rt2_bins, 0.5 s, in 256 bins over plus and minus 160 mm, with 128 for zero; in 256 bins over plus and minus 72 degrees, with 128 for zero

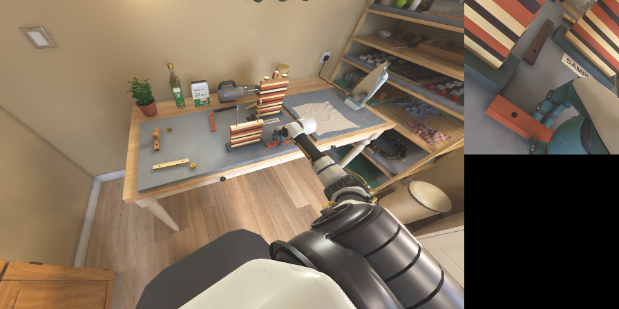R 478 -560 45, 0 0 -100, 99 -16 0, 17, tips 15 31 124, 23 63 125, 7 63 125, -10 43 56, -22 42 51. Base. Head -29 49. Camera 79 -43 666, 55 -31 -78, -48 -88 2

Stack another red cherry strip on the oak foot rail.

0 129 137 223 128 128 128 250 128 128 128 128 128 128 128 128 128 128 128 128 128 128 128 128 128 128 128 128
